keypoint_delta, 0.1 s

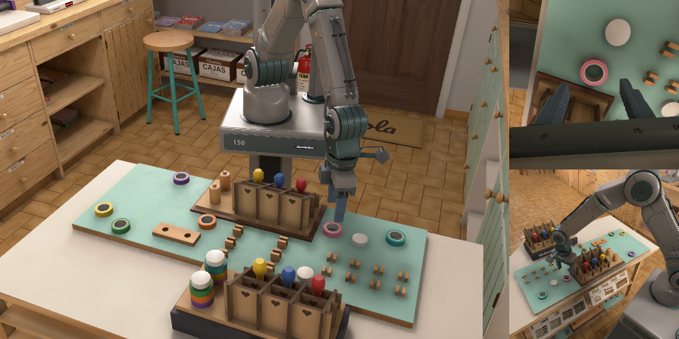R 189 697 898, -1 100 1, 7 1 -100, 63. Base. Camera 1592, 0 55 83, 100 0 0

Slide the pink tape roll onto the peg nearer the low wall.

R498509502508501498498499497 B500500500
